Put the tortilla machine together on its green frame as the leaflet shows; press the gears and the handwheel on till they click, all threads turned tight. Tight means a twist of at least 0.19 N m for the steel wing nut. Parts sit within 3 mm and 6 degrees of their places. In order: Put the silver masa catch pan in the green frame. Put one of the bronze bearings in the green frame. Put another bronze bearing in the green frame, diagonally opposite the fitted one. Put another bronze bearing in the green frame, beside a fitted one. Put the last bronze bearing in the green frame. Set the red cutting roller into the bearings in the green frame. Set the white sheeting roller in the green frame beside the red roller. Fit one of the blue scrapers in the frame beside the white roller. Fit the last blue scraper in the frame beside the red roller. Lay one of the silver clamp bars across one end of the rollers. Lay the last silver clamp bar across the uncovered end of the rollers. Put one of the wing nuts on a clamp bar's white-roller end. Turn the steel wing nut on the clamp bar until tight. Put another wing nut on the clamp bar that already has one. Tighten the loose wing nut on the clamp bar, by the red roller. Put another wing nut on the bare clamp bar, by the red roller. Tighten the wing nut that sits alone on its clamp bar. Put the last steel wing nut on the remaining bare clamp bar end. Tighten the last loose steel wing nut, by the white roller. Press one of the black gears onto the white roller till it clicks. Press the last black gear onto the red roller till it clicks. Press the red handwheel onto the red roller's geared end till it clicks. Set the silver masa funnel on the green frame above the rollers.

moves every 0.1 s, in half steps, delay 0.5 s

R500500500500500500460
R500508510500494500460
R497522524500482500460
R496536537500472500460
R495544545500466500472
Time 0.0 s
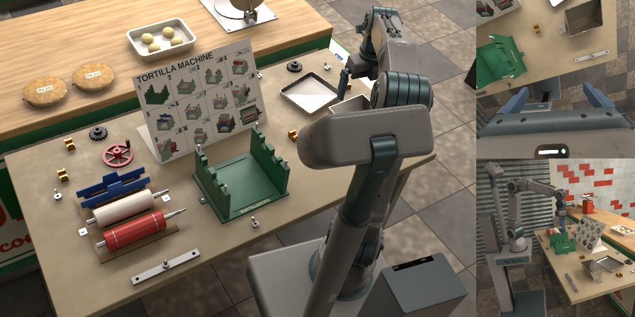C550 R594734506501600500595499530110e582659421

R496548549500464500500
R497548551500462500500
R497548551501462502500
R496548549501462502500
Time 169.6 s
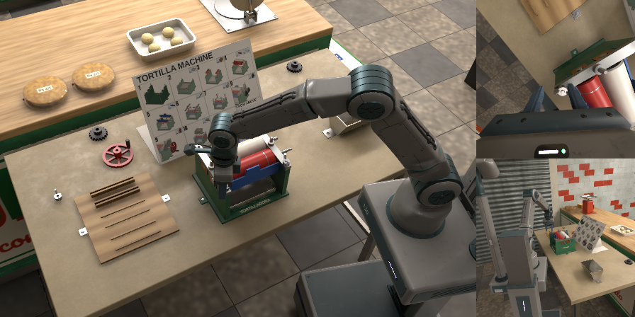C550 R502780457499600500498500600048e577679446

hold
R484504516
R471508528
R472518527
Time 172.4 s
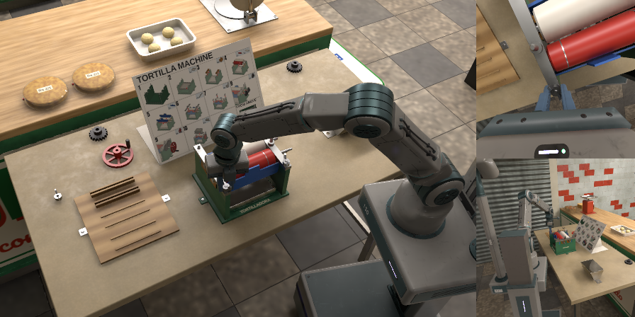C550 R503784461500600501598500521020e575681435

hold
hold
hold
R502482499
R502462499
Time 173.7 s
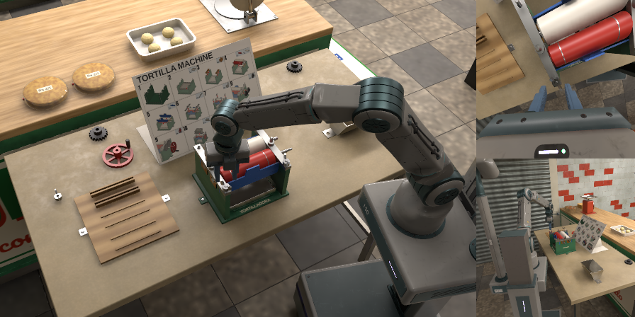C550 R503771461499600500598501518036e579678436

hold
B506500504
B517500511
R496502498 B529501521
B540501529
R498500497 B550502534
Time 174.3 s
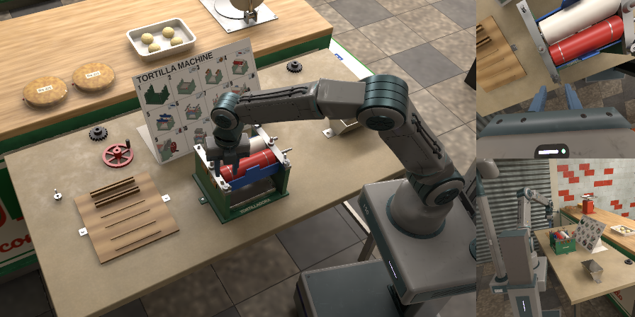C550 R503767461499600500598501518036e581676436

R499500498 B558502538
B563502542
B566503544
B567503545
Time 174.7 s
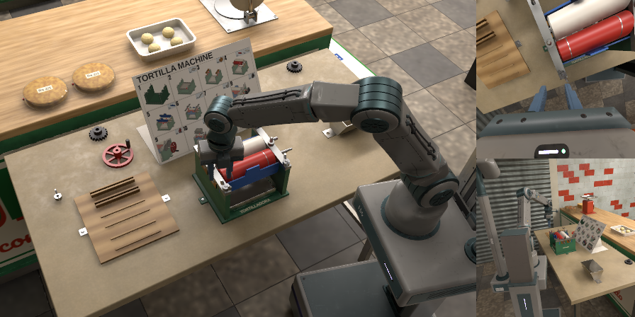C550 R497767455499600500598501521036e575676433

B565503544
B561502540
B555502537
B548502532
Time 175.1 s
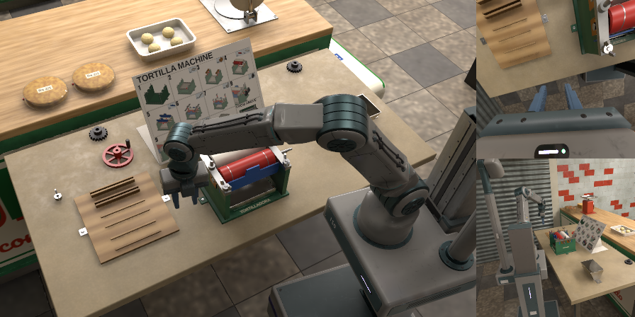C550 R474767432499600500595501532036e555676418

B538501526
B527501517
B515501509
R502498503 B508500499
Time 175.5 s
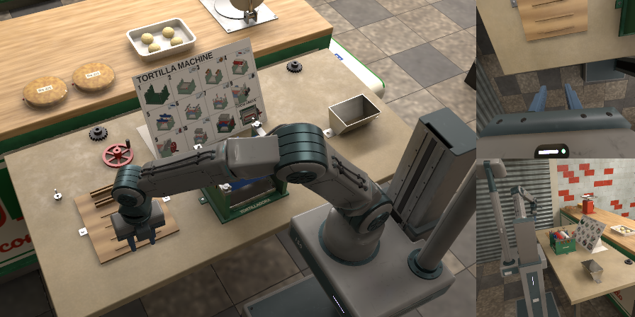C550 R452767401499600500590501544036e534676398

B511500485
B523500467
R494502502 B537499450
B547498436
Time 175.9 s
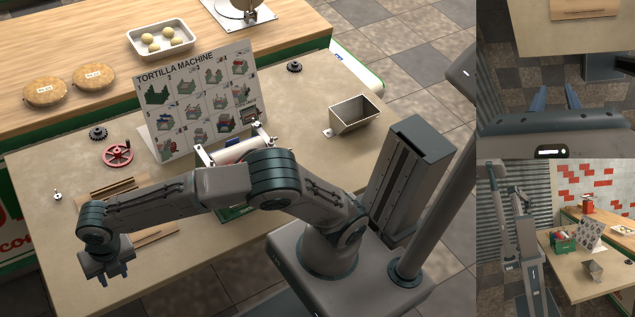C550 R440767381499600500586500551036e522676385

B552497430
R500500503 B552497430
B548497435
B539498446
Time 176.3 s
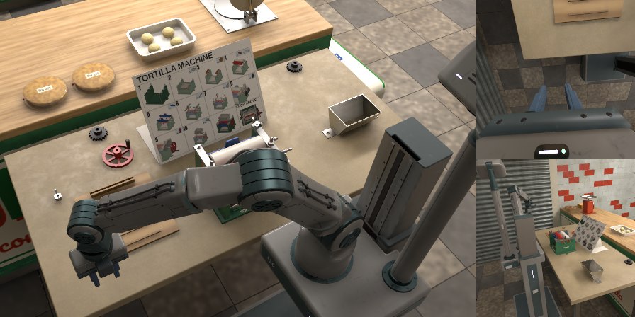C550 R434767383499600500588501548036e516676384

B528498461
R503498498 B515499479
hold
R502498496
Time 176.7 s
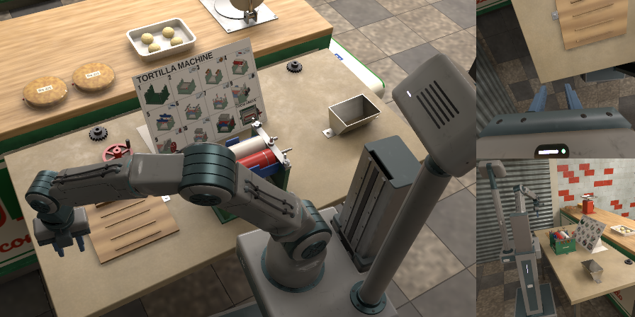C550 R410767402499600500595501531036e491676387

hold
hold
hold
hold
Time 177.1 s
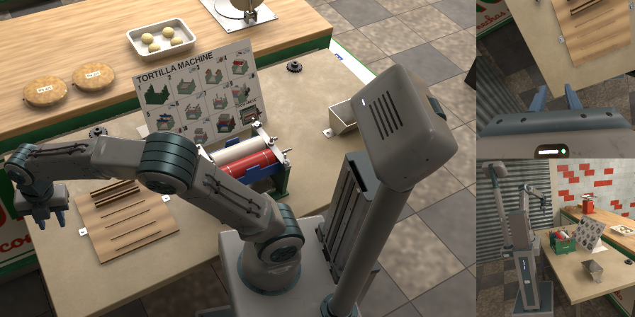C550 R397767417499600500598501519036e476676393

R494510516500498500500 B500500500
R485524535500494500500
R475538559500492500500
R471548574500490500500
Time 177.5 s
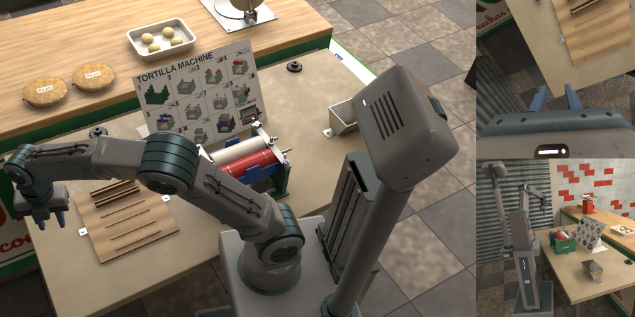C550 R398767416499600500598501519036e476676392

R467552582500488500500
R466554585500488500500
R466554585500488500500
R466556585500488500500
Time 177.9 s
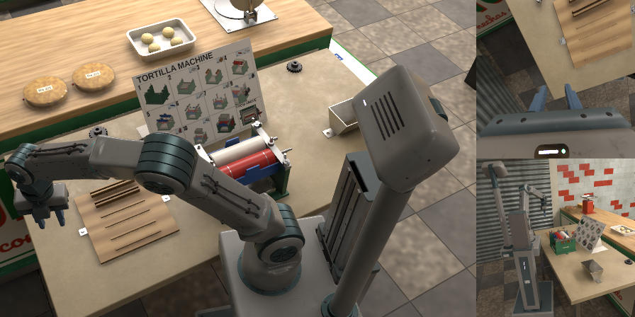C550 R397769419499600500598501521036e474678394

R466556585500488500500
R466556585498488501500
R466554585500488503500
R468556583501488502500
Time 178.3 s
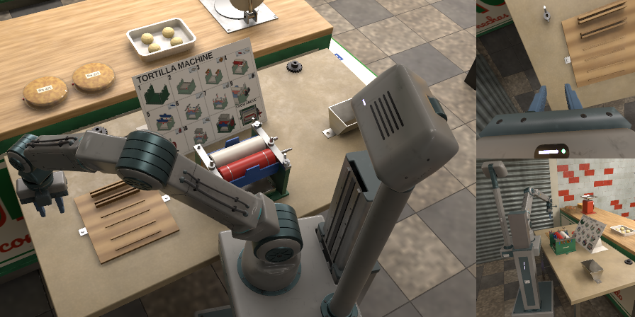C550 R390780436500600500596500529036e463686402

R469560575500486500500
R473564566500488500500
R484556543501492502500
R492540520501494502500
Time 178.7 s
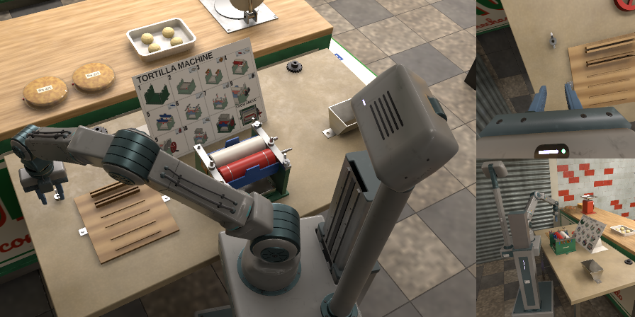C550 R383792454500600499593500538036e454699415

R496520505
hold
hold
hold
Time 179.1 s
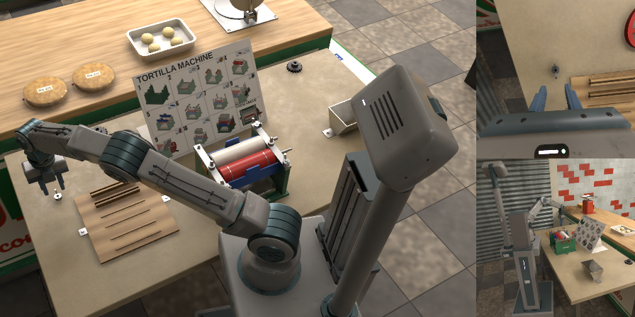C550 R377804471500600499589500546036e447716428

hold
hold
R498512504
R496524508
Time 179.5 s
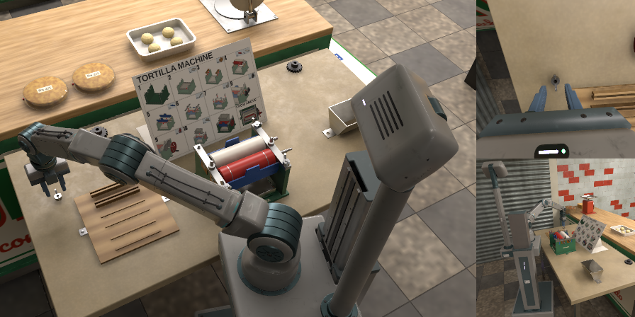C550 R376810473500600500587500549036e446721430

R497534507
R500534503
R500530500
R500526500
R500514500
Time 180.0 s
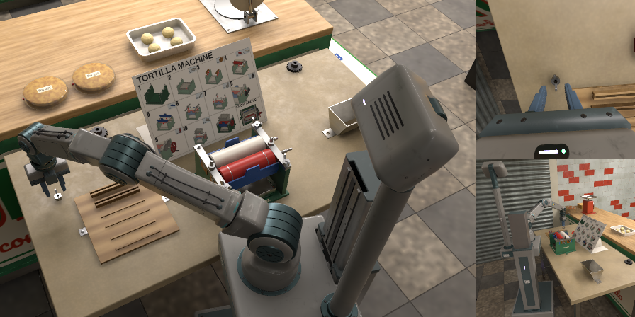C550 R376811473500600500587500549036e446721430

hold
R500500500
R500500500500500500464
hold
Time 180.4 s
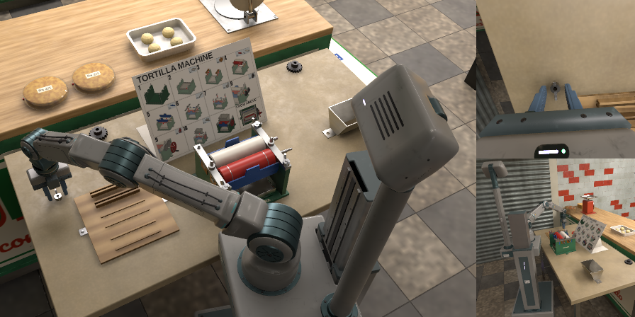C550 R376818474500600500587500549036e445726432

hold
hold
hold
hold
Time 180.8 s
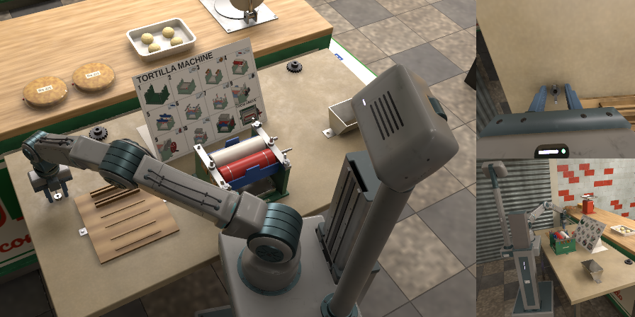C550 R376820475500600500587500549036e444727432

R506480501
R517462503
R547452511
R577456519
R594456522
R596456523
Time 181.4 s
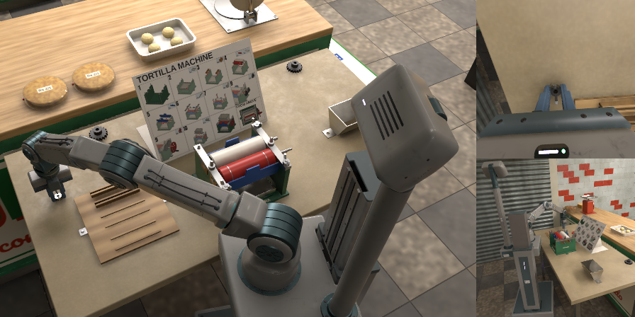C550 R376820475500600500587500549020e444727432

R598458524
R598458524e548430496
R596458523
R596458523
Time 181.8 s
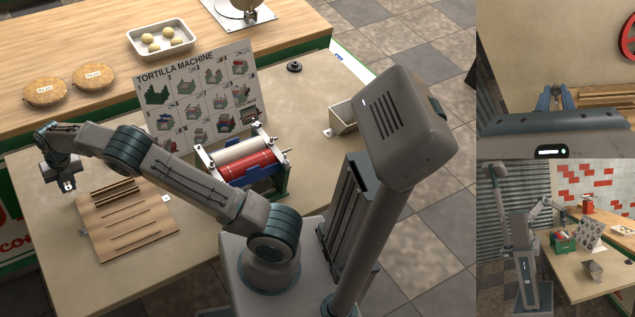C550 R387810477499600500587501549020e449714431

R598458524
R599456526
R596456523
R596458523
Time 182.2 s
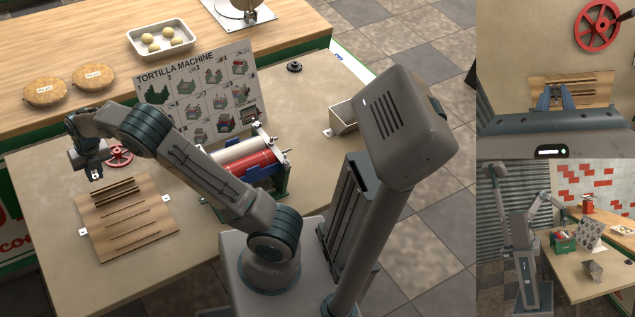C550 R408801482499600500587501549020e459696430

R596458523502498499500
R598458524
R598458524
R598458524499500498500
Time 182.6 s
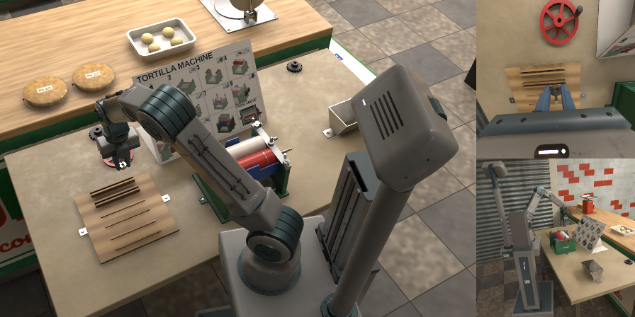C550 R429792486499600500587501549020e472683431

R596458523
R595460524
R595468524
R591478522
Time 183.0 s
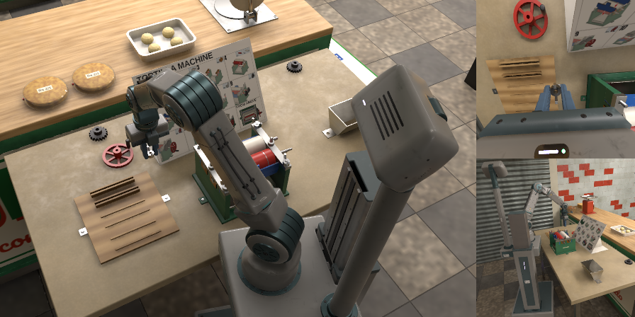C550 R450784490499600500587500549020e485674430

R565498516
R536516509
R512518504
hold
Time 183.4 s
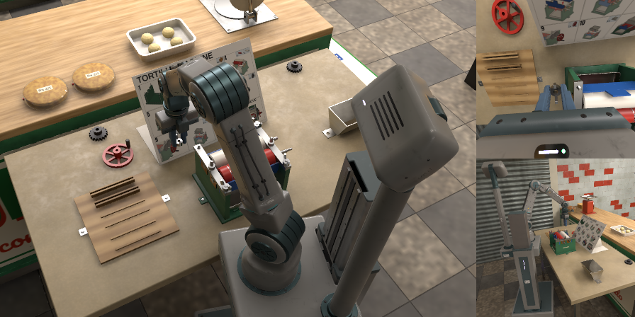C550 R468776494500600500587500549020e498667429

hold
hold
hold
R498516501
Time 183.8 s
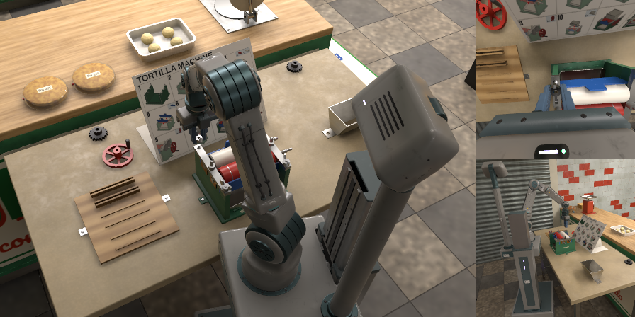C550 R483776497500600500587500549020e504665430

R498530501499500498500
R497536500
R499532498
R502520499
hold
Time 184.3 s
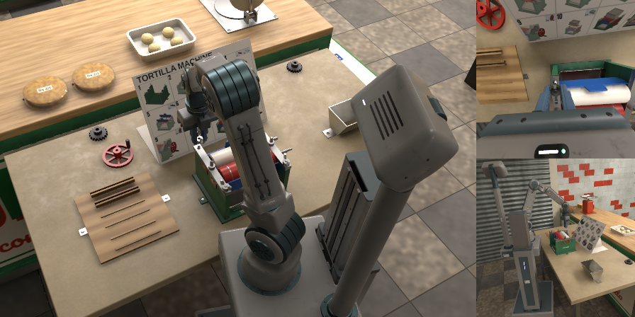C550 R483776497500600500587500549020e504665430

hold
R500504500500546500500
R500504500500584500528
R500504500500566500500
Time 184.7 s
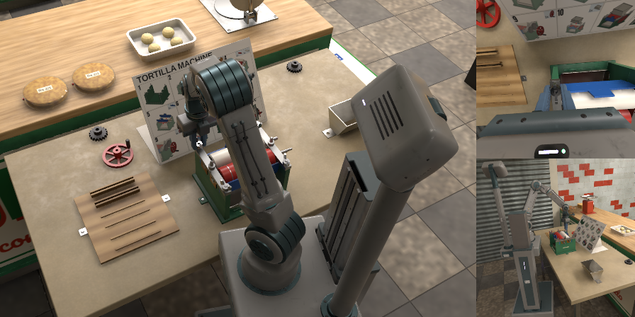C550 R483783497501600499587500549020e500667433

R500502500500526500500
hold
R500496500
R500484500
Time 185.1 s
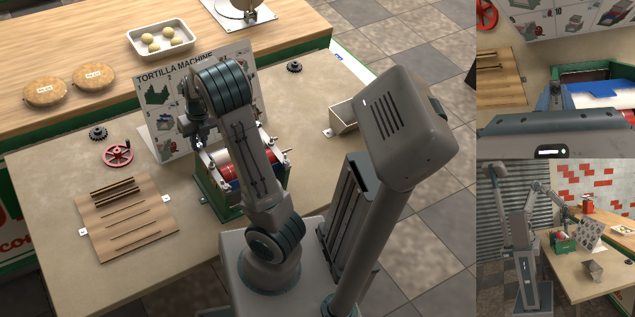C550 R483783497500600499592500539020e499668433

R499474498503498500500
R486480480503494500500
R473492465500490500500
R466500465500488500500
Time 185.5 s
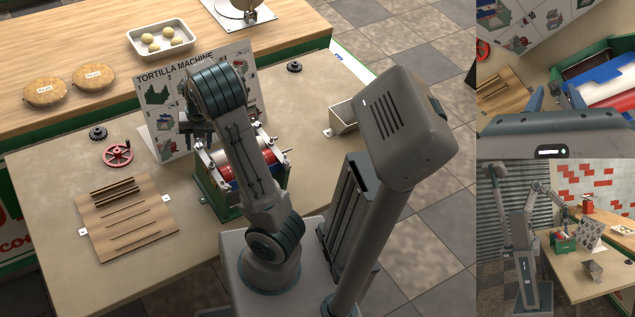C550 R483784497500600499599500510048e497668433

R468500479500486500500
R469500495500486500500
R468500510498488501500
R474502526498488501500
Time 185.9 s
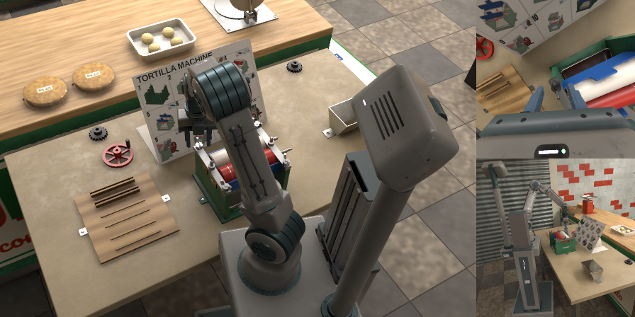C550 R482780496500600500599500512048e499666430

R487502534500488500500
R501500536501486502500
R513500530501486502500
R527500518500486500500
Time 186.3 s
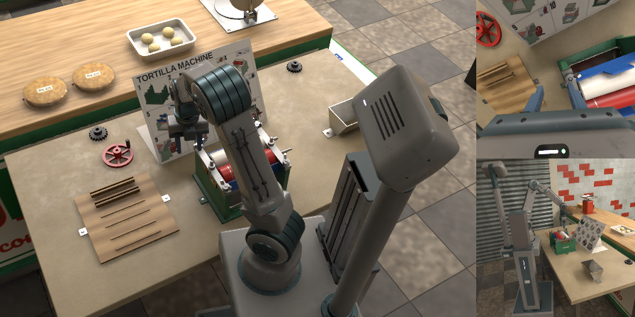C550 R475780491500600500598500522048e498666427

R534500503500488500500
R535500488500488500500
R532498473500488500500
R521500463502488499500
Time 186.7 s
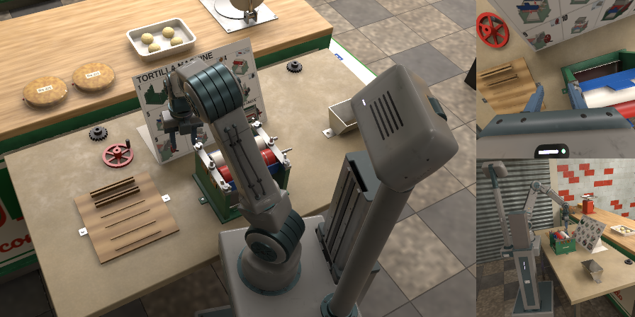C550 R472780497500600500595500531048e495669431

R507500458500488500500
R492500464499486498500
R479500473500486500500
R469500487500488500500
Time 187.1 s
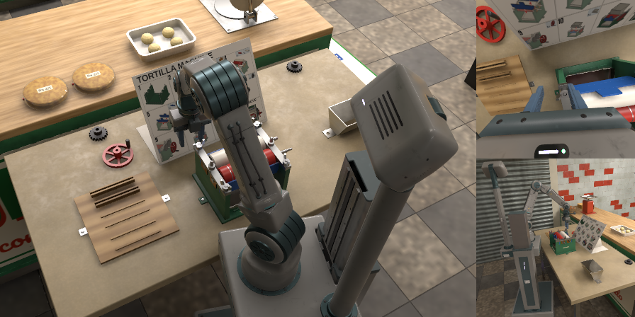C550 R478780498499600500592501539048e499667432

R466500500500488500500
R468500517500486500500
R477500530500486500500
R492502535500488500500
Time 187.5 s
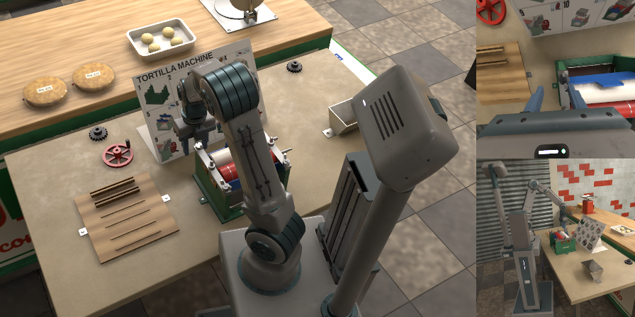C550 R480780491499600500588500547048e503665428

R507502531498488501500
R520500522498488501500
R532498514501488502500
R538500498503486500500
